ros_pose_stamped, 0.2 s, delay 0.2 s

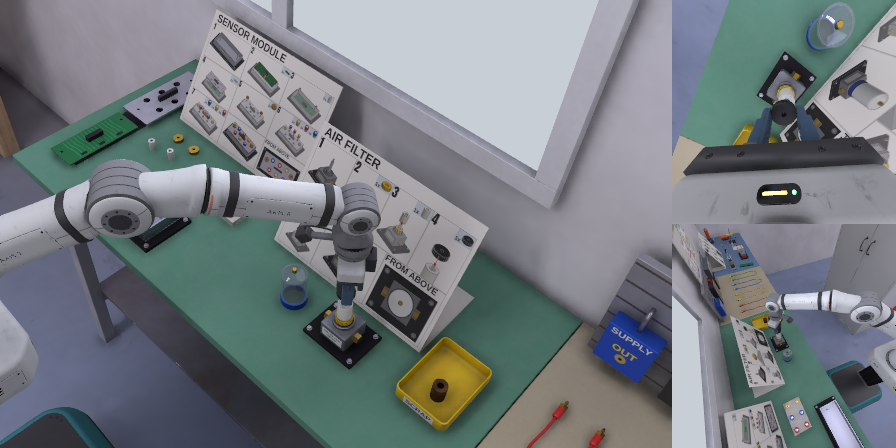R 642 -436 162, -1 0 -100, 73 69 0, 35. Camera 16 -963 1266, 49 45 -75, 71 -70 5
pose: {position: {x: 0.6425, y: -0.4364, z: 0.1623}, orientation: {x: -0.395, y: -0.919, z: 0.000, w: 0.004}}
gripper: {position: 0.0348}

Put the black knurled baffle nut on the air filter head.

pose: {position: {x: 0.6456, y: -0.4337, z: 0.1493}, orientation: {x: -0.343, y: -0.939, z: -0.004, w: 0.003}}
gripper: {position: 0.0015}
